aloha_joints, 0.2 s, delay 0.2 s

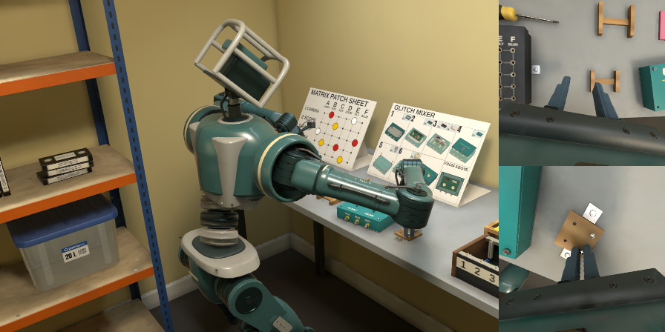R joints 65 60 -76 106 -104 85 0, 435 -285 23, 0 2 -100, 70 -71 -1, 8. L joints 93 54 -99 132 -119 74 73, 425 162 114, 45 -9 -89, -18 -98 0, 40. Torso joints 372. Base. Camera -654 -1226 828, 47 80 -37, 84 -53 -9
[1.622, 0.937, -1.737, 2.297, -2.086, 1.288, 1.270, 0.36, 1.132, 1.039, -1.324, 1.845, -1.808, 1.486, 0.005, 0.07, 0.372, 0.000, 0.000, 0.000]

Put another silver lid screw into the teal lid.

[1.622, 0.938, -1.737, 2.297, -2.086, 1.288, 1.270, 0.36, 1.196, 1.032, -1.308, 1.885, -1.756, 1.559, -0.370, 0.00, 0.372, 0.000, 0.000, 0.000]
